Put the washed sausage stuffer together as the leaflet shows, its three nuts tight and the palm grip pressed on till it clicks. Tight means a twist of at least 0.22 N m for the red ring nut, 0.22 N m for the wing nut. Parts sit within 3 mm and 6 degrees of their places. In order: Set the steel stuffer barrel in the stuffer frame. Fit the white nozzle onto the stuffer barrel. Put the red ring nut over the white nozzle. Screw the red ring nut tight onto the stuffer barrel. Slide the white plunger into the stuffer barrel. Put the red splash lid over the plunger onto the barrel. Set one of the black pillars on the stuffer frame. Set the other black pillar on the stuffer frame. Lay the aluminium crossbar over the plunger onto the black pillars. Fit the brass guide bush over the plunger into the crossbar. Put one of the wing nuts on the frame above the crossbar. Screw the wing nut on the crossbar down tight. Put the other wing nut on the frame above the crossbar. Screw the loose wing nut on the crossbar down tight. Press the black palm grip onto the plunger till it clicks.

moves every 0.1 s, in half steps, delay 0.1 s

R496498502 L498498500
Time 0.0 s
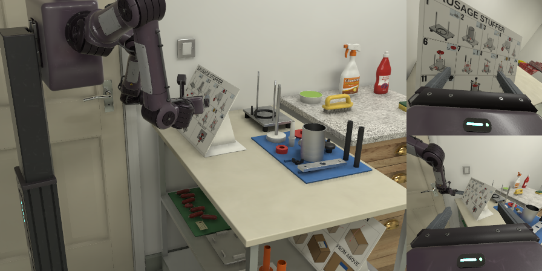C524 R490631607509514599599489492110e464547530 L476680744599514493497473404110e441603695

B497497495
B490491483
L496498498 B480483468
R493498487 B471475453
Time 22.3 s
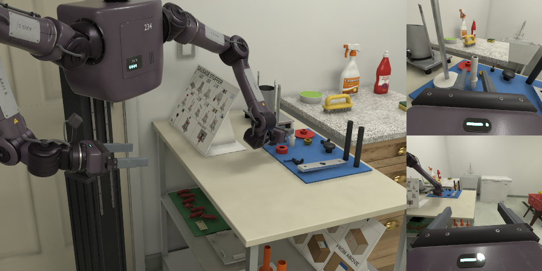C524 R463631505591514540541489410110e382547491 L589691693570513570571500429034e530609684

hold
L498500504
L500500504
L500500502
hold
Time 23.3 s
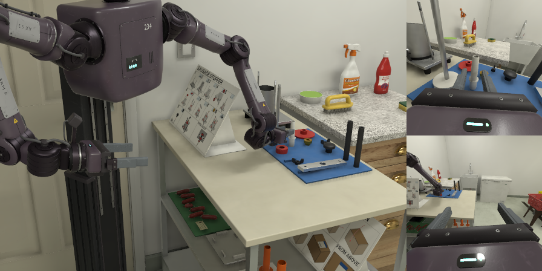C524 R463631505591514540541489410110e382547491 L590693695570513570571500429034e531609683

L527520531
L522514524
L512508515
hold
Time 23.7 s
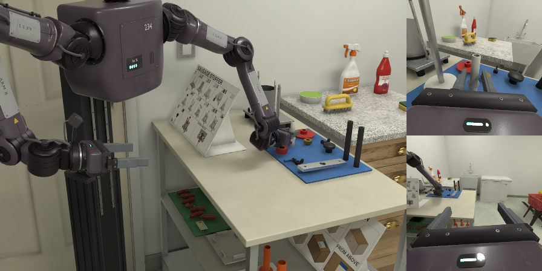C524 R463631505591514540541489410110e382547491 L596697700570513570571500429034e534609678

hold
hold
L498498500500502500476
hold
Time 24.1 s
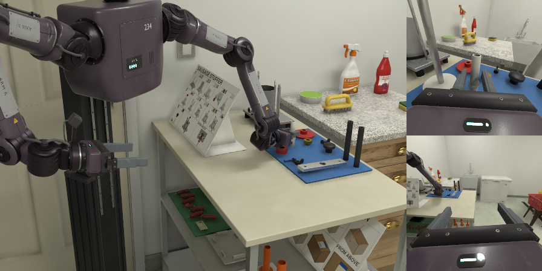C524 R463631505591514540541489410110e382547491 L596697700570514570571500429034e534609678

hold
hold
hold
hold
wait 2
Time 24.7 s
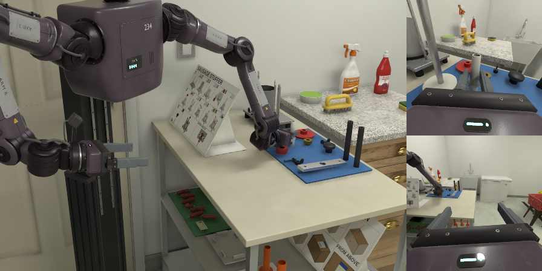C524 R463631505591514540541489410110e382547491 L596697700571514570570500429019e534608678

hold
hold
L500484502
L498466502e504478515
L498448502498498500500e505464527
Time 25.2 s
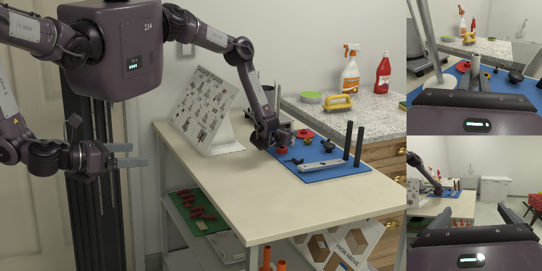C524 R463631505591514540541489410110e382547491 L596695700571513570570500429019e534607679

L498442502492496501500
L492456501476486503500
L488476499459476506500
L482488498447468506500
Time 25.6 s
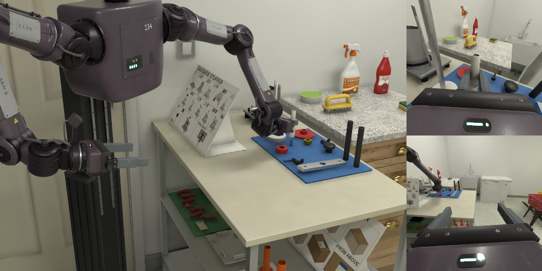C524 R463631505591514540541489410110e382547491 L595685700565525572575493435019e532596690

L478494498441464506500
L470492497439462502500
L462486496442458498500
L454480501444456496500
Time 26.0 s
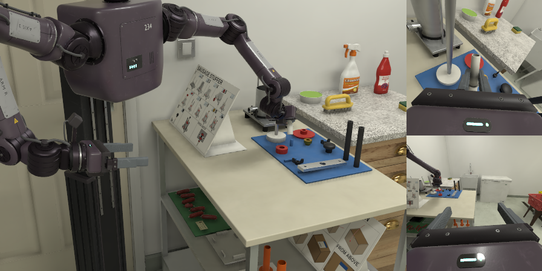C524 R463631505591514540541489410110e382547491 L591683699546555569588474461019e528590697

L447474508446452494500
L436468519451448491500
L428464533455446489500
L424462548459442488500e418444550
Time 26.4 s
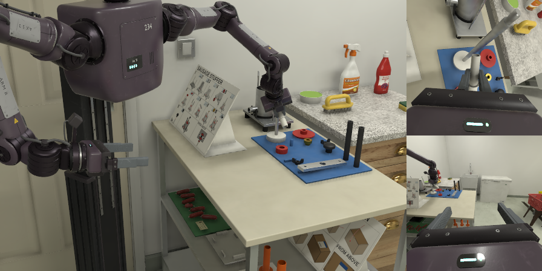C524 R463631505591514540541489410110e382547491 L577676702525581553592462514019e514576710

L421464562463438488500
L426478577467436490500
L436494588473434491500
L454522588479432492500
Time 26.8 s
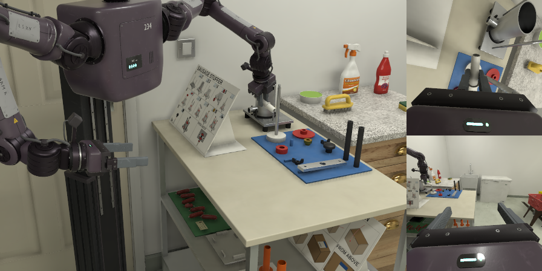C524 R463631505591514540541489410110e382547490 L563670714512591539573465558019e499568717

L469548581485432494500
L478568572493430493500
L477578562501430490500
L466572555508434483500
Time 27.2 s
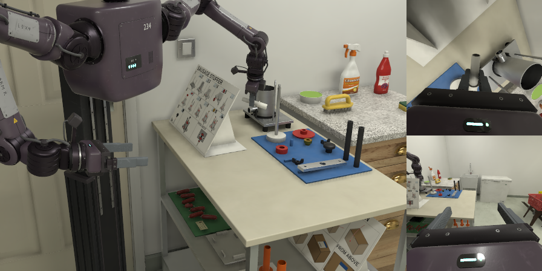C524 R463631505591514540541489410110e382547490 L556680732499595531530471591019e499568718

L452562551513436475500
L440546550513444473500e489506505
L439532548512458477500e479502508
L455520549508476485500
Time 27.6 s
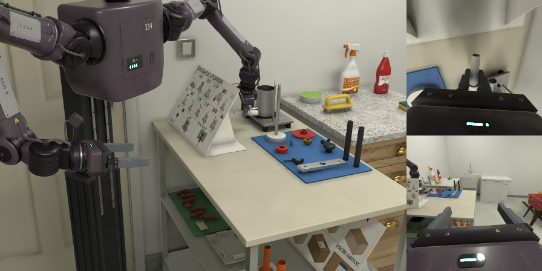C524 R463631506591515540541489410110e383547491 L545695746498593538475463590019e500571717

L473512549503492494500
L483508542
L489506529
L493502513
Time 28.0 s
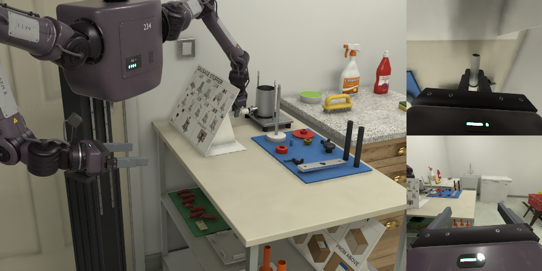C524 R463631506591514540541489410110e382547490 L540698755499592540467462587019e500572717

L496498504
hold
hold
hold
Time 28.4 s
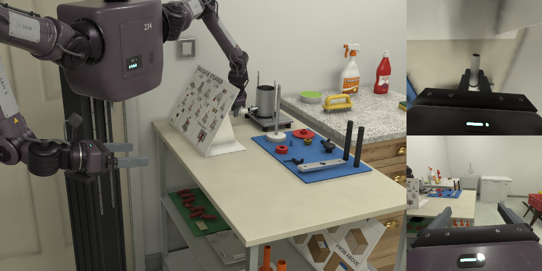C524 R463631506591514540541489410110e382547490 L539699757499592540468462587019e500572717

hold
hold
L498498498
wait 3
L502498502
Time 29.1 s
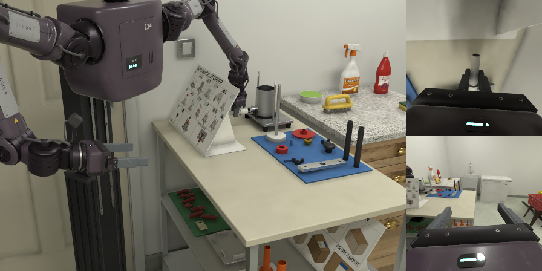C524 R463631506591514540541489410110e382547490 L539699757499592540468462587019e500572717

L506498503
L512500503500498500500
L515498506
L519498508
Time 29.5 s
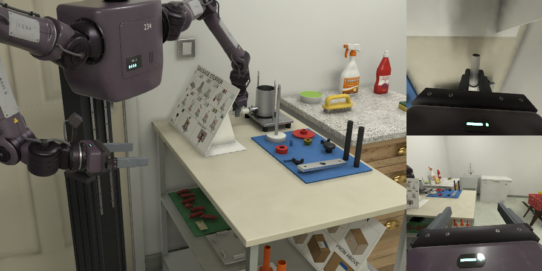C524 R463631506591514540541489410110e382547490 L541699758499592540467462586019e502572717

L523498510
L525500511
L525500511
L519500508
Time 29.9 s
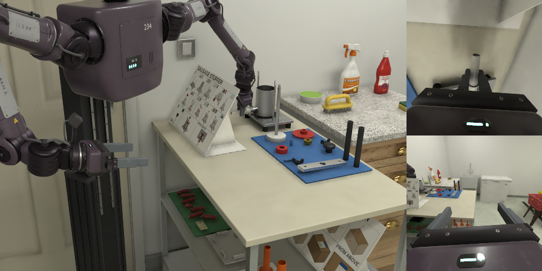C524 R463631505591514540541489410110e382547490 L548699760499592540467462586019e506575715

L512500505
L506500503
hold
hold
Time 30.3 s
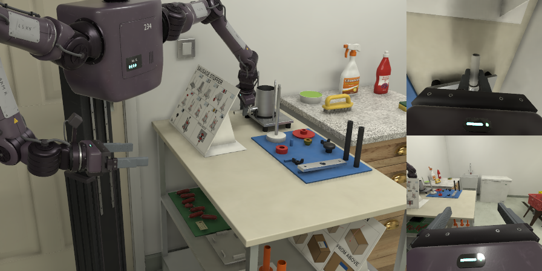C524 R463631505591514540541489410110e382547490 L549698761499592540467462586019e508576714

L500500500500500500515
hold
hold
hold
L498500502
